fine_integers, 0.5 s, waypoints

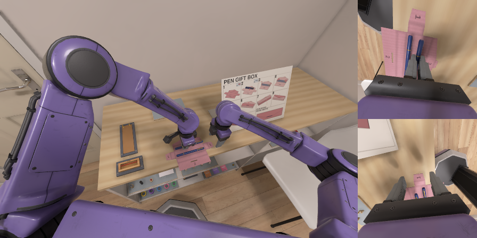R 472 -128 832, 0 0 -100, -90 -43 0, 62. L 420 21 823, 0 0 -100, 91 42 0, 10. Base. Head 8 52. Camera 124 10 1413, 61 9 -79, 14 -99 0
47244,-12786,83206,-26522,16817,25,6200,42004,2108,82251,-16854,-26477,-61,1029,0,0,0,1389,9074

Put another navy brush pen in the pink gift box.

47260,-12752,83178,-26505,16827,24,6200,41957,2083,81553,-16873,-26486,15,751,-1,-2,4,1385,9071
